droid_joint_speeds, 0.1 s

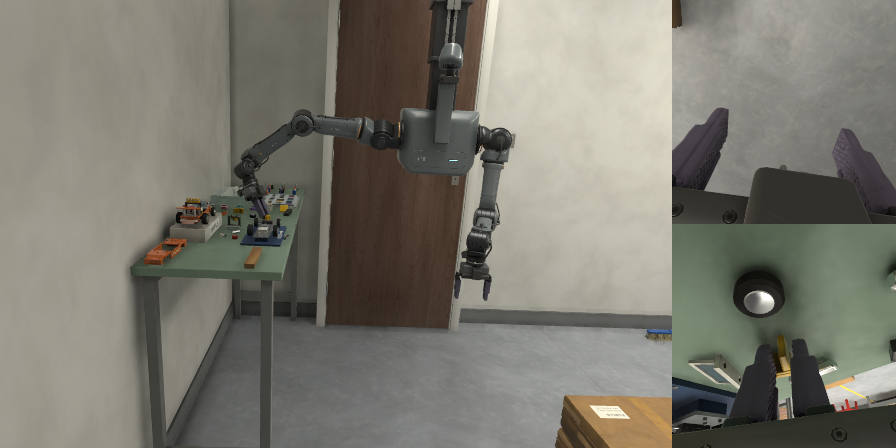R joints 145 77 109 56 67 58 80, 151 -732 875, 21 46 -86, -91 42 0, 17. L joints 6 -2 -18 87 -3 -94 21, 451 108 683, 0 0 -100, 0 -100 0, 94. Torso joints 387. Base. Camera 2021 -332 1325, -97 -4 -25, -6 100 5

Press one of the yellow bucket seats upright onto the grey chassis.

[-0.12, -0.04, 0.08, 0.08, -0.09, -0.07, -0.14, 0.82, 0.00, 0.00, 0.00, 0.00, 0.00, 0.00, 0.00, 0.00, 0.000, 0.000, 0.000, 0.00]
